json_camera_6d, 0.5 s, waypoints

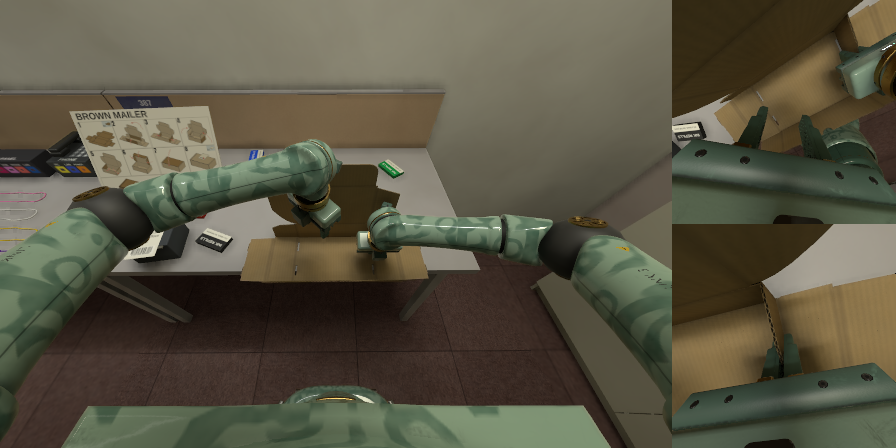R 110 79 673, 0 33 94, 100 0 1, 3. L -46 5 540, -1 45 89, 72 63 -31, 45. Base. Head 0 52. Camera 1343, 0 -62 -78
{"right": {"position": [0.110, 0.079, 0.673], "rotation": [-0.006, -0.945, 0.328, 1.000, -0.005, 0.006], "gripper": 0.003}, "left": {"position": [-0.046, 0.005, 0.540], "rotation": [0.699, -0.634, 0.330, 0.715, 0.626, -0.311], "gripper": 0.045}, "base": [0.000, 0.000, 0.000], "head": [-0.001, 0.901]}

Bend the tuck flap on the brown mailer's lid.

{"right": {"position": [0.110, 0.086, 0.682], "rotation": [-0.007, -0.944, 0.329, 1.000, -0.005, 0.006], "gripper": 0.006}, "left": {"position": [-0.041, -0.078, 0.470], "rotation": [0.992, -0.110, 0.066, 0.128, 0.869, -0.478], "gripper": 0.045}, "base": [0.000, 0.000, 0.000], "head": [0.000, 0.901]}
